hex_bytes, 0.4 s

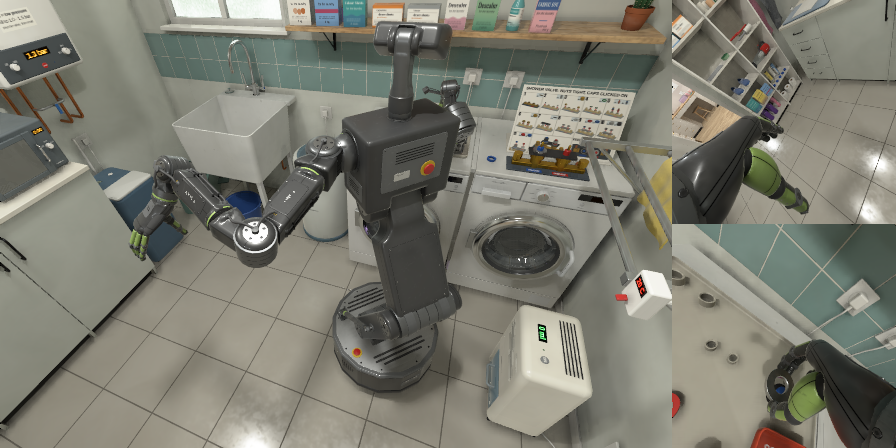R 490 751 1541, 0 100 2, 37 -2 93, 45, tips 15 14 124, 24 74 125, 6 74 125, -10 42 58, -21 41 53. L -512 616 614, 1 100 0, 80 -1 60, 96, tips 15 12 123, 21 -106 124, 4 -106 125, -13 -107 122, -28 -104 102. Base. Camera 1700, -4 68 73, 100 5 0

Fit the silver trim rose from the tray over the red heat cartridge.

3FC6DC72F7F47FE849ADF8008008008008008008008008008008008008008008007FB8037FD800800800000800800800800800800800800800800800800800800800800800800
